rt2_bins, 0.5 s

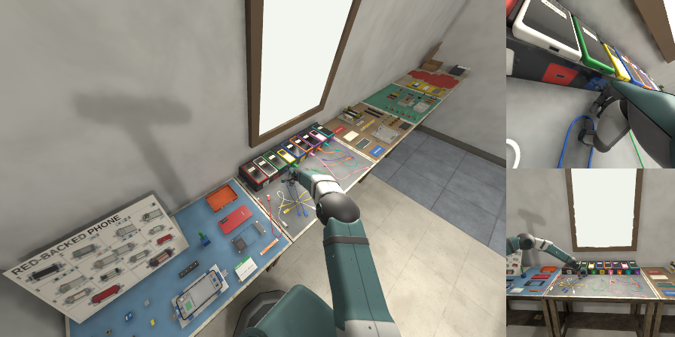R 531 566 -5, 0 0 -100, 66 75 0, 8, tips 18 31 106, 18 64 107, 6 44 74. Base. Head 52 50. Camera -13 234 825, 40 51 -77, 79 -62 0

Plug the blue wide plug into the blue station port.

0 128 128 125 128 128 128 255 128 132 128 129 122 128 128 128 128 128 128 128 128 128
